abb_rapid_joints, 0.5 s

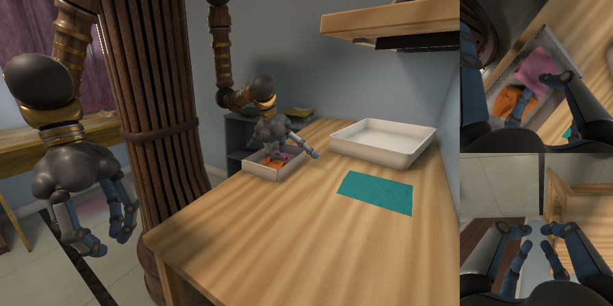R joints -47 -27 67 124 28 -95 -53, 451 -476 889, 26 0 -97, 67 72 18, 33, tips 0 -26 179, 25 0 179, 0 26 179, -26 0 179. L joints -51 -7 21 115 -20 -114 -67, 450 163 839, 7 37 -93, -3 93 37, 21, tips 0 20 179, 142 0 161, 0 -20 179, -145 0 158. Torso joints 482. Base. Camera 825 -540 1178, -62 68 -40, 75 66 -4
T_ROB_R: MoveAbsJ [-47.2,-26.7,66.9,123.7,28.0,-95.3,-53.1], vmax, fine, tool0;
T_ROB_R: g_MoveTo 32.7;
T_ROB_R: Set_thumb [0.0,-26.1,179.1];
T_ROB_R: Set_index [25.4,0.0,178.6];
T_ROB_R: Set_middle [0.2,26.1,178.9];
T_ROB_R: Set_ring [-25.7,-0.2,178.8];
T_ROB_L: MoveAbsJ [-50.6,-7.4,20.9,115.1,-20.1,-114.3,-66.6], vmax, fine, tool0;
T_ROB_L: g_MoveTo 21.1;
T_ROB_L: Set_thumb [0.0,20.3,179.1];
T_ROB_L: Set_index [142.1,0.0,161.1];
T_ROB_L: Set_middle [0.4,-20.4,179.0];
T_ROB_L: Set_ring [-144.6,-0.2,158.4];
Set_torso [482.2];
Set_base [0.0,0.0,0.0];

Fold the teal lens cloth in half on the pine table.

T_ROB_R: MoveAbsJ [-47.2,-26.7,66.8,123.8,28.0,-95.2,-53.1], vmax, fine, tool0;
T_ROB_R: g_MoveTo 32.6;
T_ROB_R: Set_thumb [0.0,-26.0,179.0];
T_ROB_R: Set_index [25.3,0.0,178.6];
T_ROB_R: Set_middle [0.3,26.0,179.0];
T_ROB_R: Set_ring [-25.9,0.3,179.6];
T_ROB_L: MoveAbsJ [-51.2,-8.1,19.6,117.2,-20.0,-113.4,-64.5], vmax, fine, tool0;
T_ROB_L: g_MoveTo 20.0;
T_ROB_L: Set_thumb [0.0,20.5,178.6];
T_ROB_L: Set_index [145.9,0.0,157.6];
T_ROB_L: Set_middle [0.4,-20.3,178.5];
T_ROB_L: Set_ring [-145.9,-0.2,157.1];
Set_base [0.2,-0.1,0.0];
